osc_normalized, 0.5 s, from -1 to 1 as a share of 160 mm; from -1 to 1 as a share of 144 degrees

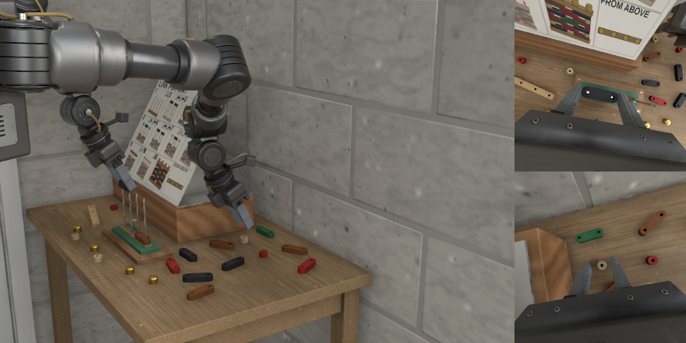R 649 -276 57, 43 -19 -88, -42 -91 0, 34. L 510 -21 152, 43 -19 -88, -42 -91 0, 64. Camera -582 -1118 589, 81 53 -26, 54 -84 -1

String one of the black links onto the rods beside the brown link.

[0.001, 0.000, -0.095, 0.000, 0.000, 0.000, 0.37, -0.001, 0.000, -0.075, 0.000, 0.000, 0.000, 0.04]
